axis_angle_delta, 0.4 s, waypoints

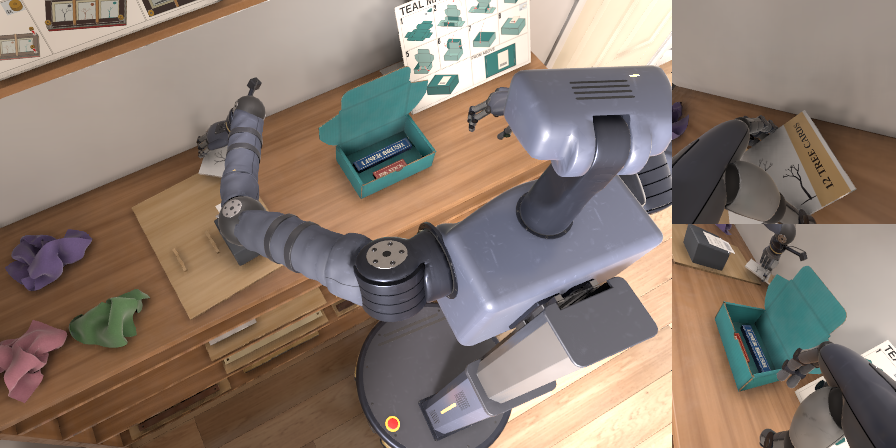R 398 -199 191, 11 14 -98, 64 75 18, 55, tips 15 11 124, 23 81 125, 6 81 126, -10 40 67, -21 39 59. L 677 381 60, 0 -8 -100, -53 -85 7, 96, tips 18 -1 126, 21 -118 117, 4 -117 120, -13 -117 116, -29 -112 96. Base. Camera -151 394 1171, 41 -15 -90, -37 -93 -1

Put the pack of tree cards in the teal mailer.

right position: 0.0 0.0 0.0; rotation: -0.86 0.40 0.31 0.2; gripper: 5.5; thumb: 0.0 0.1 0.0; index: 0.0 0.0 0.0; middle: 0.0 0.0 0.0; ring: 0.0 0.0 0.0; little: 0.0 0.0 -0.1
left position: -4.5 -2.3 3.8; rotation: 0.06 -0.11 -0.99 5.6; gripper: 8.7; thumb: -0.1 -1.0 0.1; index: 0.0 0.4 0.2; middle: 0.0 0.4 0.1; ring: 0.0 0.1 0.0; little: 0.0 0.0 0.0
base: 0.0 0.0 0.0
